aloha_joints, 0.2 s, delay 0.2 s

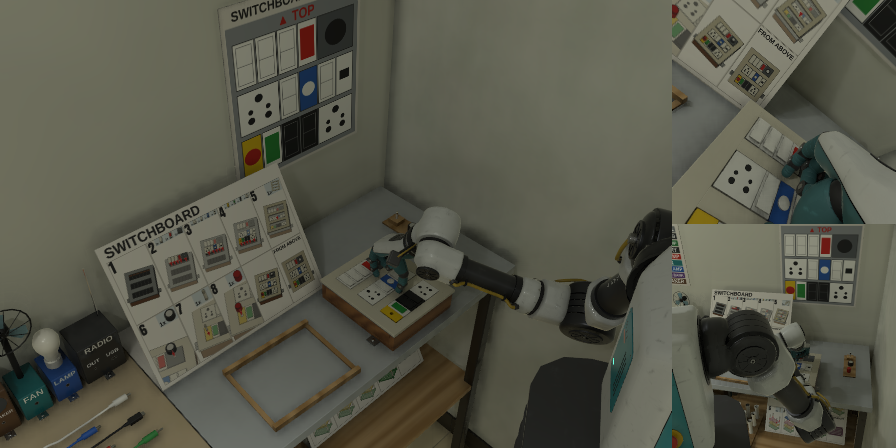R joints 5 27 107 7 -78 35, 462 -404 68, 1 0 -100, 88 -48 1, 33, tips 14 13 124, 15 79 125, 6 44 74, -10 40 66, -22 39 59. Torso joints 368. Base. Camera 237 612 1051, 25 -74 -63, -95 -32 0
[0.094, 0.479, 1.862, 0.126, -1.361, 0.617, 0.35, 0.014, 0.013, 0.124, 0.015, 0.079, 0.125, 0.006, 0.044, 0.074, -0.010, 0.040, 0.066, -0.022, 0.039, 0.059, 0.368, 0.000, 0.000, 0.000]

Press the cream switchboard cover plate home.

[0.084, 0.470, 1.835, 0.122, -1.332, 0.615, 0.35, 0.015, 0.014, 0.125, 0.015, 0.079, 0.125, 0.006, 0.043, 0.073, -0.010, 0.040, 0.066, -0.021, 0.039, 0.059, 0.368, 0.000, 0.000, 0.000]
